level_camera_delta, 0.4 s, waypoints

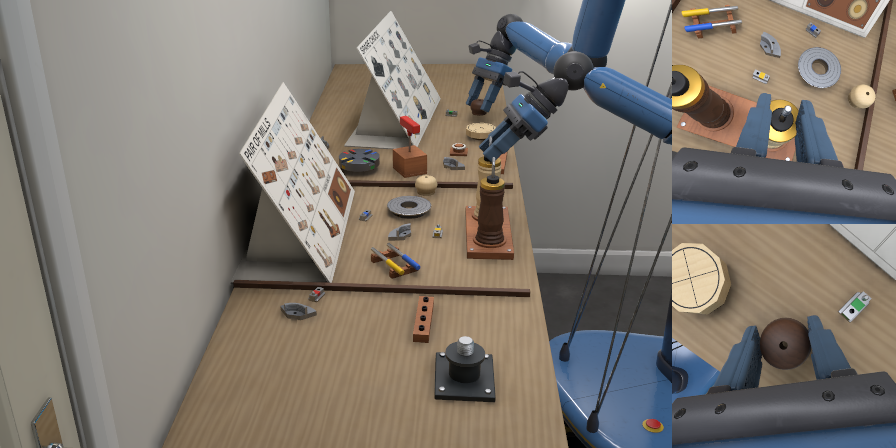R 368 745 2206, -40 87 -29, -59 0 81, 48. L 288 630 1571, -71 71 -4, -6 -1 100, 28. Base. Camera 1614, -2 45 89, 100 4 0

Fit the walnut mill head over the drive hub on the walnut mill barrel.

R473442354499484500490 L502500499500500500511 B500500500
